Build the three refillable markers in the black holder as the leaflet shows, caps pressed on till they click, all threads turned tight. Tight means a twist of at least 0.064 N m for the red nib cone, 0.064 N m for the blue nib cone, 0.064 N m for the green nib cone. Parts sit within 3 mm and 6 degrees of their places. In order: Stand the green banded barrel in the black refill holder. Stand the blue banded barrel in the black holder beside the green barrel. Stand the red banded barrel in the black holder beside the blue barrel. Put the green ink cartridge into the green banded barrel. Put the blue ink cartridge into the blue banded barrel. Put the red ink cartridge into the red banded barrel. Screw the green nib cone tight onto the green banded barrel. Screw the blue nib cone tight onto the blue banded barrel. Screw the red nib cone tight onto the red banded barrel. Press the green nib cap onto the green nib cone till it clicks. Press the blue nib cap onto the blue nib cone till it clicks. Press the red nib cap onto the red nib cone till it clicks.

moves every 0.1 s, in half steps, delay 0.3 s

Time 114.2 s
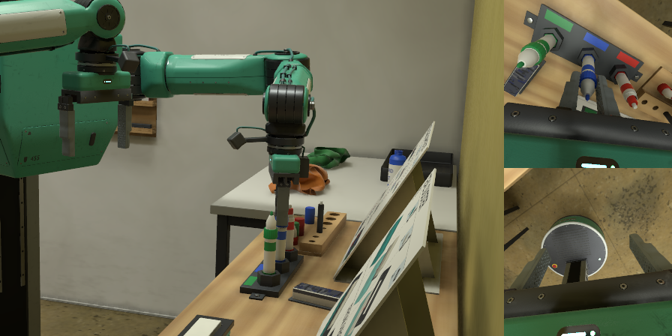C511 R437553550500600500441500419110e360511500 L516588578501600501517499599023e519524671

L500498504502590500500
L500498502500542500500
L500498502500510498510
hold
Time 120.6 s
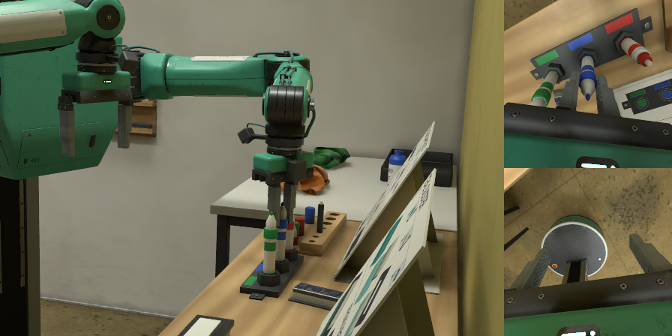C511 R437553550500600500441500419110e360512500 L516588579501600500577499564023e519525671

L498498502
hold
L498498502500502500511
hold
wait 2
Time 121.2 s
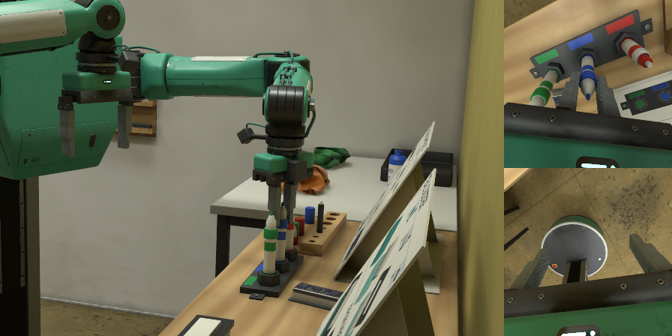C511 R437553550500600500441500419110e360512500 L516588578501600501575499567023e519525671

L500494502
L500482502
L498466502
L498448502
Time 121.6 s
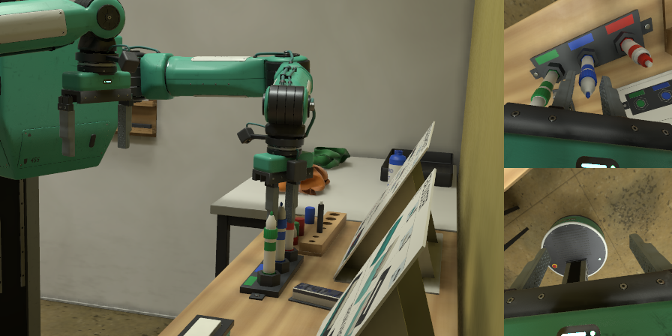C511 R437553550500600500441500419110e360512500 L516588578500600501575499566034e519525671

L500438506500486500503e498470504
L502448518500444500500e500468514
L504468536500408500500e506480532
L510488562500398500500e512490554
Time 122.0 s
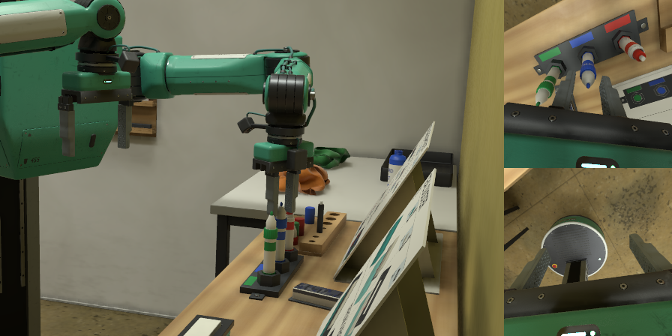C511 R437553550500600500441500419110e360512500 L516580578500600501574499567034e519520672

L516500580500396500500e514494570
L516510586500394500500e512500576
L514514586500392500500e510504578
L514518586500392500500e506504578
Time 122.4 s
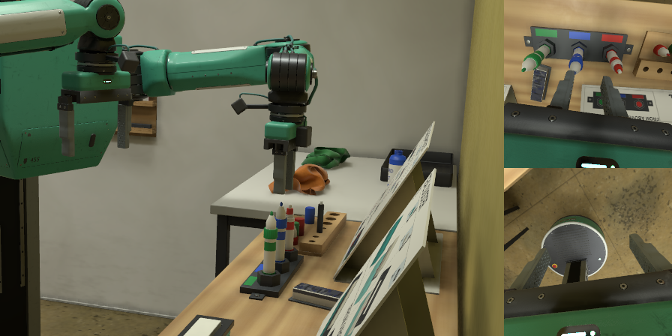C511 R437553550500600500441500419110e360512500 L517574586500600500527500596037e520517679

L516522586502392500500
L514526580500392502500
L512530572500392502500
L510536562502392500500e496510552
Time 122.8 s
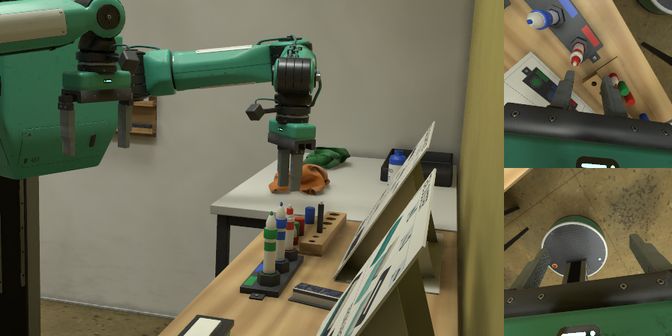C511 R437553550500600500441500419110e360512500 L521577605501600500448501585037e522517698

L508542548502392500500e496508540
L506546534500392500500
L504548524500398500500
L500540516502420500500
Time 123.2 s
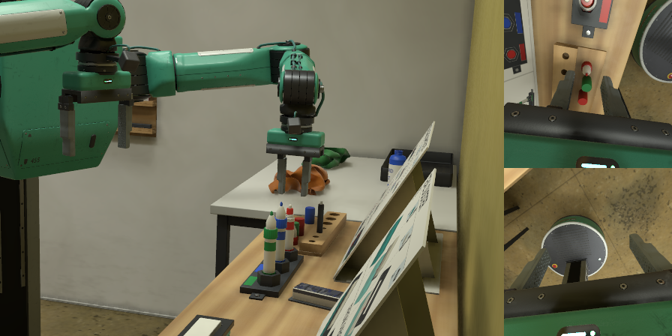C511 R437553550500600500441500419110e360512500 L524585621500600500402500519037e521520713

L500528506500446500500
L498512502500472500500
hold
L498498500
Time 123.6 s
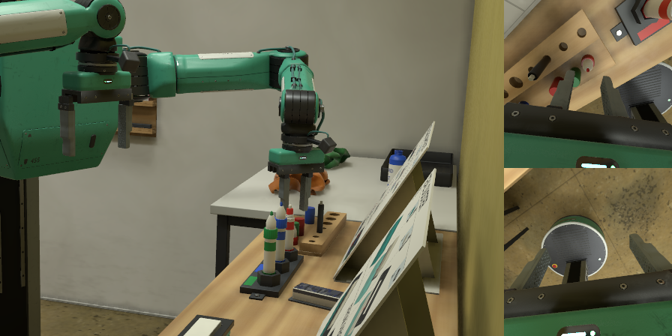C511 R437553550500600500441500419110e360512500 L525595626500600500414500448037e521524718

hold
hold
hold
L498498500
hold
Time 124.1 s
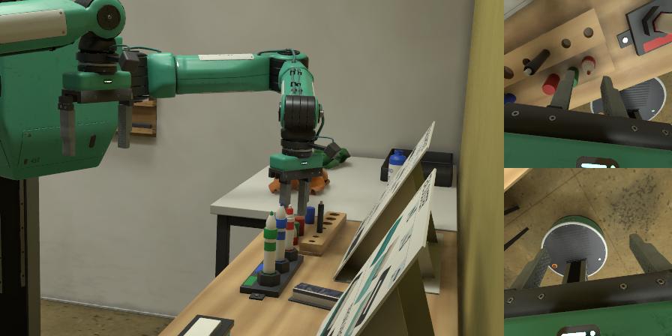C511 R437553550500600500441500419110e360512500 L525597626500600500421500438037e521525718

L498498500
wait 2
L498504500500500500497e500494496
L498514500e502500492
L500526500
L500538500
L498546502
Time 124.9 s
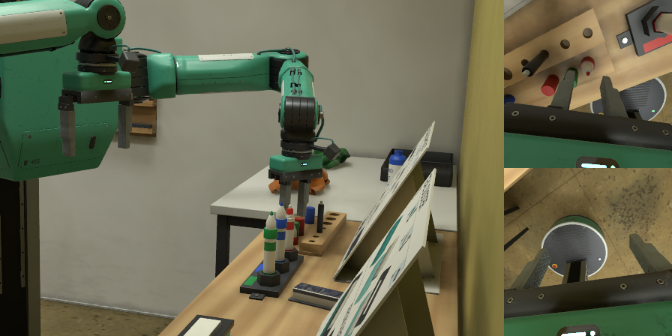C511 R437553550500600500441500419110e360512500 L525598626500600501421500438034e521525717

L498540500
L500530500
L498518502
L498508502
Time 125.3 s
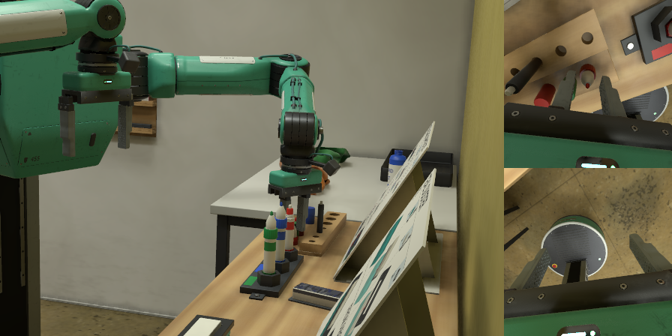C511 R437553550500600500441500419110e360511500 L525606626500600501421500438034e522528716

L500500502498498498483
hold
L498498500500500500500
L498498500
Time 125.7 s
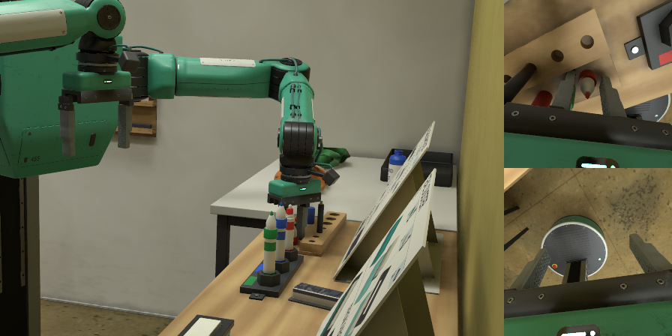C511 R437553550500600500441500419110e360511500 L525610626500600500421500438034e522530716

hold
L498498502500500500493
L498496502500500500504
L498486500
L500470500500496500500
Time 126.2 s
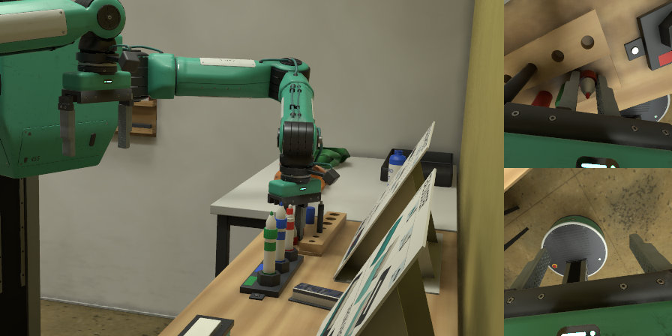C511 R437553550500600500441500419110e360511500 L525610626500600500422500438023e522530716

L498444500500482500500e498472504
Re502504500 L496424498500462500500e498464500
L496416488500432500500e500468488
L494420476500406500500e502468474
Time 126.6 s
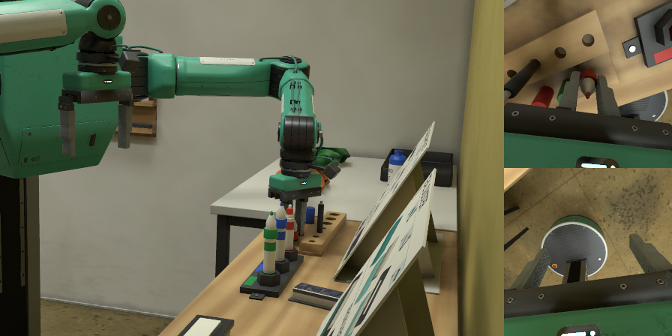C511 R437553550500600500441500419110e360511500 L525606626500600500424500436023e522529716

L492434460502394500500e502468458
L490442444500394500500e502468442
L488450428500396500500
L486458420500400500500
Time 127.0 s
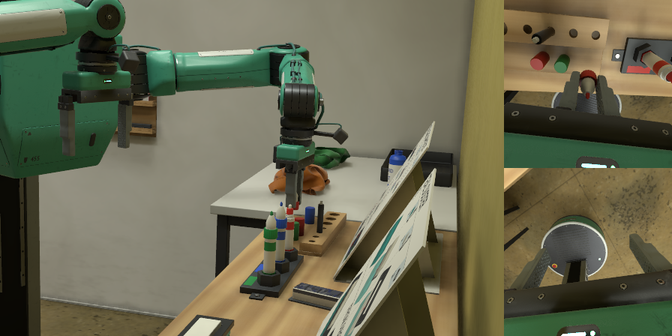C511 R437553550500600500441500419110e360511500 L524588622500600500471500404023e521521715

L486472420500400498500
L488482426498400498500e494482422
L492498450498412498500e494486444
L496510476498428500500
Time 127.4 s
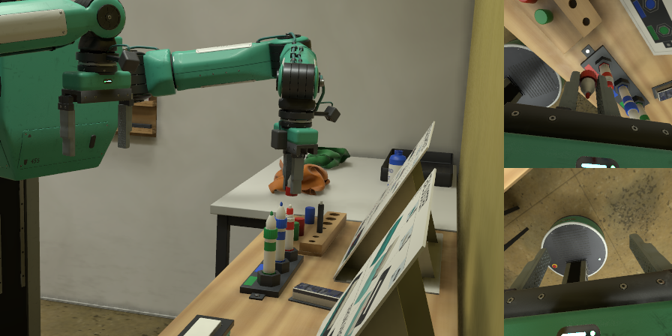C511 R437553550500600500441500419110e360512500 L522579606500600501547501412023e522515700

L498512496500458500500
hold
hold
hold
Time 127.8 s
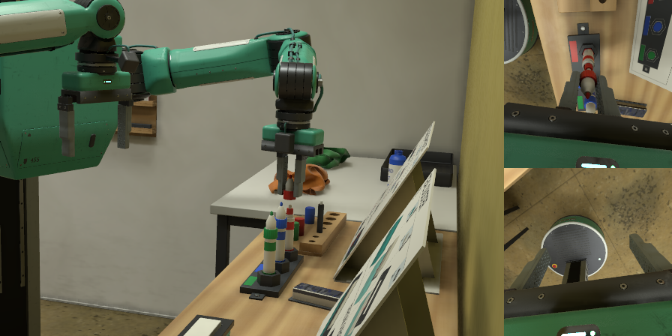C511 R437553550500600500441500419110e360512500 L521579596500600500589500455023e521512689

L500500502498500500500
L500504502
L500508504
L500510504
L500514502
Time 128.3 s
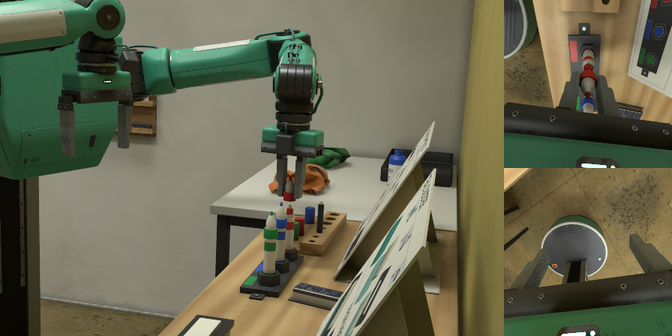C511 R437553550500600500441500419110e360512500 L521580596500600500590500456023e521513689

L500518502
L498520502
L498516502
L498510500
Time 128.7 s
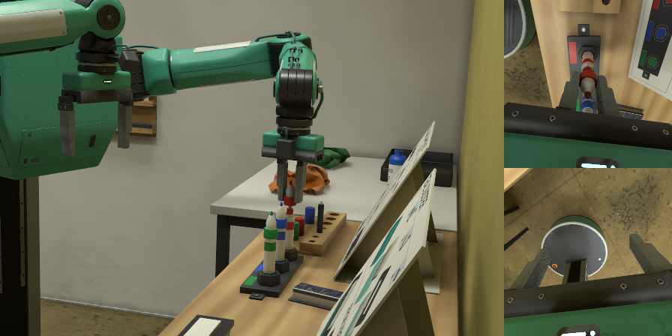C511 R437553550500600500441500419110e360512500 L521582596500600500590500456023e521514689

L500506500
L500504502
hold
hold
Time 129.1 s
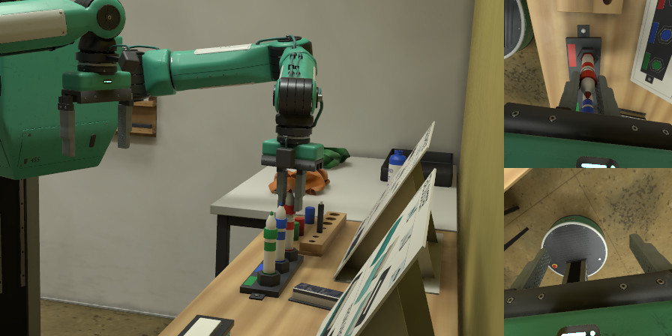C511 R437553550500600500441500419110e360512500 L521586596500600500590500456023e521516689

hold
L500498502500550498500
L500500502500600498500e500504494
L500500500500616500500
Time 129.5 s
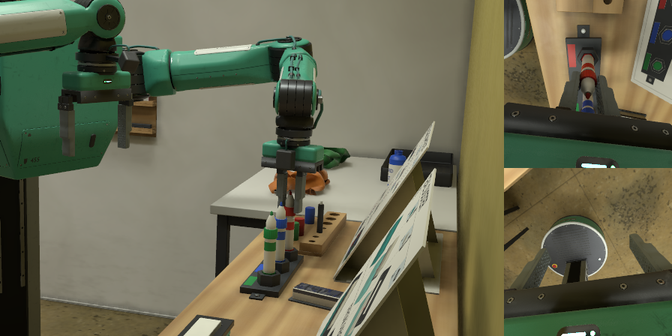C511 R437553550500600500441500419110e360512500 L521587596500600500590500456023e521517689

L498500500500616500500
L498500502500616500500e500506496
L500500502498618500500
L500500502498618500500
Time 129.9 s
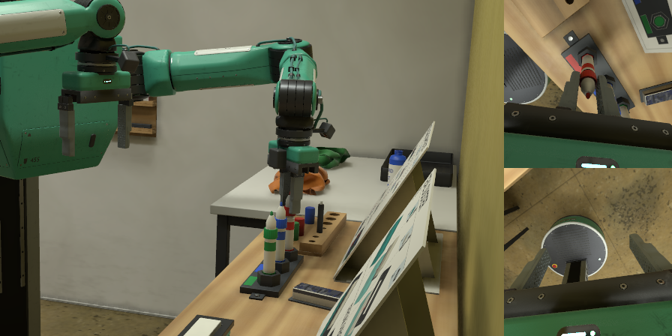C511 R437553550500600500441500419110e360512500 L521587596500600500540500408023e522518689

L498500502500616498500e500506496
L498500500500618498500
L500500500500618500500
L500500502500618500500e502510498
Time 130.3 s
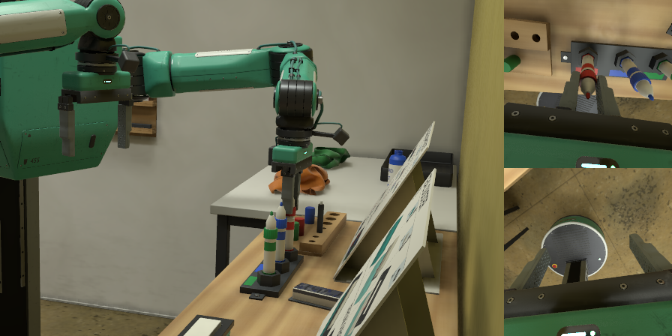C511 R437553550500600500441500419110e360512500 L521587597500600500454500411023e522520689

L500500502500618500500
L500500502500618498500e500506496
L500500502500616498500
L500500502500616498500e500506498
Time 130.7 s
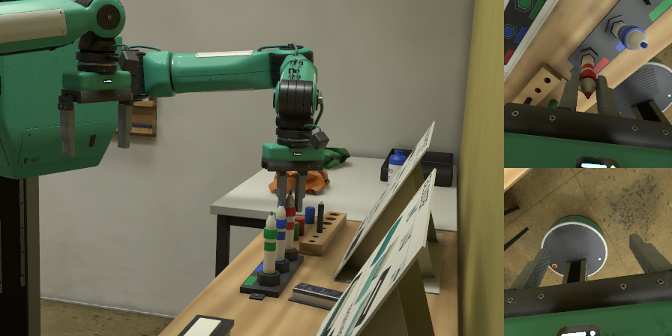C511 R437553550500600500441500419110e360511500 L521587596500600500402500481023e522521689

L500500502500618498500
L500500500498618498500e500504496
L500500500500618500500
L500500500500618500500e500506498
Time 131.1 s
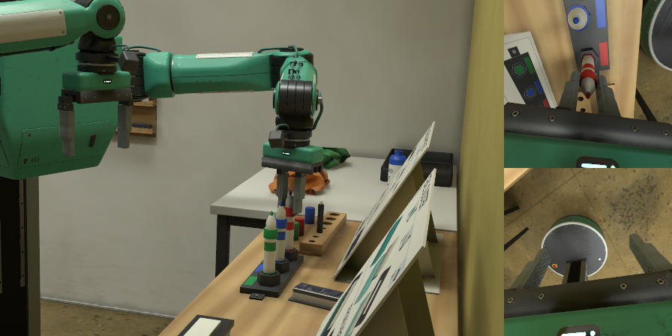C511 R437553550500600500441500419110e360512500 L521587596500600500423500564023e522523689

L500500502498618498500
L500500502498618498500e500502498
L498500502500608500500
L498500502500568500500
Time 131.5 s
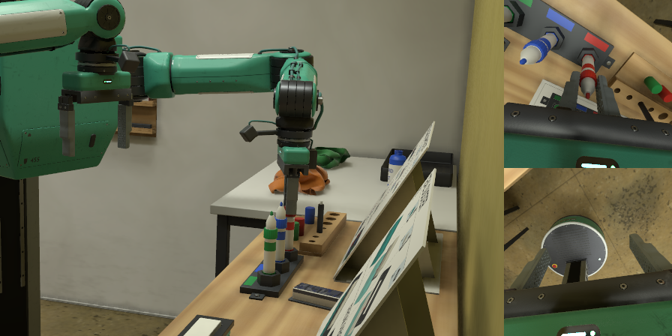C511 R437553550500600500441500419110e360512500 L521587596500600500514500599023e522524689

L498500502500524500510
hold
hold
hold
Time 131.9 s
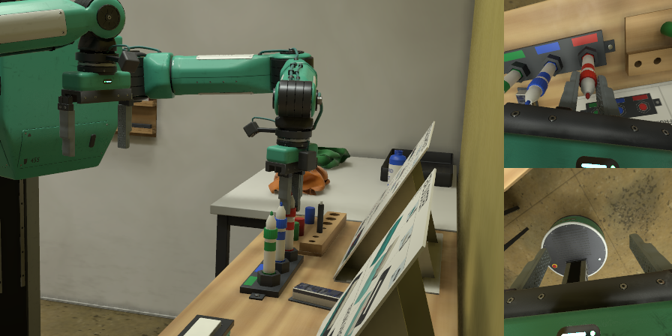C511 R437553550500600500441500419110e360512500 L521587596500600500562500578025e522524689

L500496502500490500500
L500498502500450500500e500498496
L498498500498406500500
L498498500500386500500e498494496
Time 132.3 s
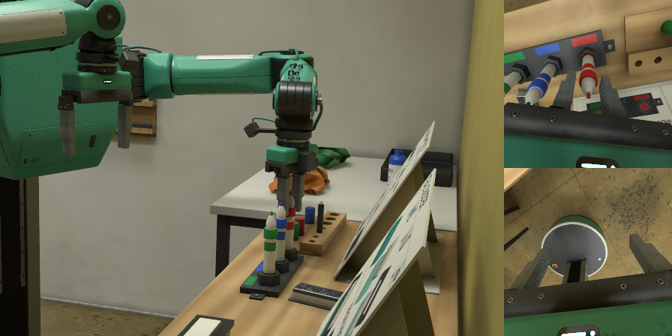C511 R437553550500600500441500419110e360512500 L521587596500600500562500579033e522524689

L498500502500384500500
L500496502500384498500
L500496502500382500500e500494496
L498498502500382500500
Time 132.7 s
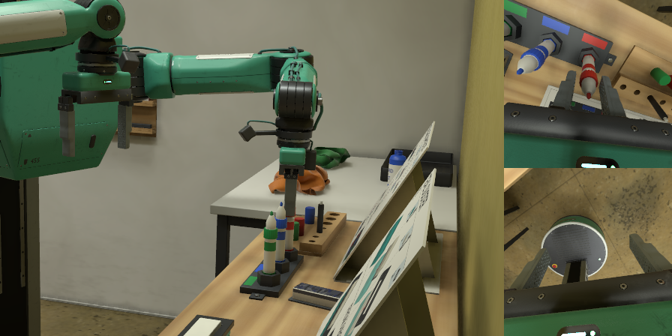C511 R437553550500600500441500419110e360512500 L521588596500600500496500600033e522523689

L498500502500382500500
L498500502500384500500e500500498
L500498502500384500500
L498498502500384500500e498492492
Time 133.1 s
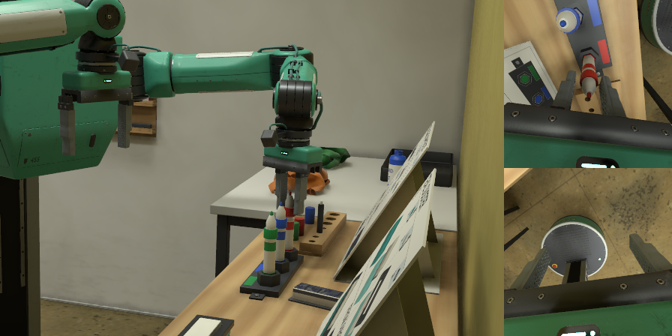C511 R437553550500600500441500419110e360512500 L521587596501600500420501559033e522522689

L498500502500382500500
L500496500500382500500
L500498502498382500500e500496498
L498500502498382500500
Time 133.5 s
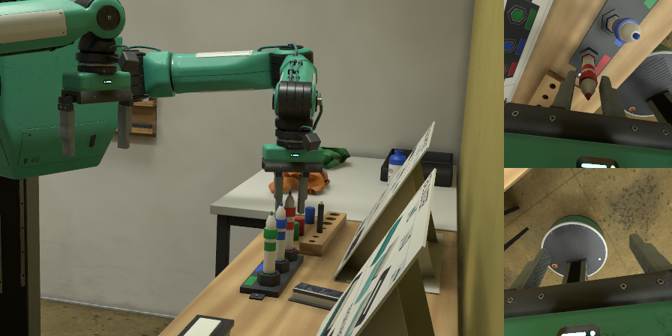C511 R437553550500600500441500419110e360512500 L521588597501600500403501475033e522521689

L498498502500384500500e498492494
L498498502500384500500
L500496502500382500500
L500498502498382500500e500496498
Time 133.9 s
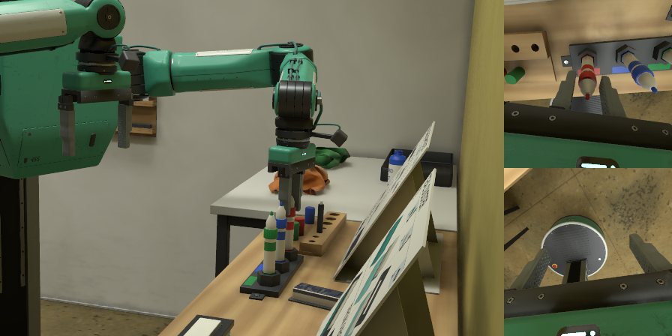C511 R437553550500600500441500419110e360511500 L521587596501600500459500409033e522520689

L500498502498382500500
L498498502500384500500e498492494
L498500502500392500500
L498498500500432500500
